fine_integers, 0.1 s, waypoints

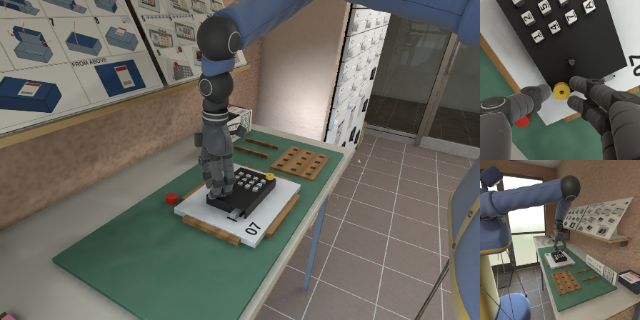R 665 -87 82, 0 0 -100, -85 52 0, 24, tips 0 -24 177, 15 23 178, -15 22 178. Base. Camera 289 493 522, 41 -79 -46, -87 -49 6
66467,-8728,8176,15321,-27423,-69,2377,0,-2393,17660,1517,2251,17836,-1517,2217,17831,0,0,0

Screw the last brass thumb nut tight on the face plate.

66446,-8522,8264,24368,-19765,-98,2293,0,-2403,17657,1517,2264,17831,-1517,2203,17836,5,4,8
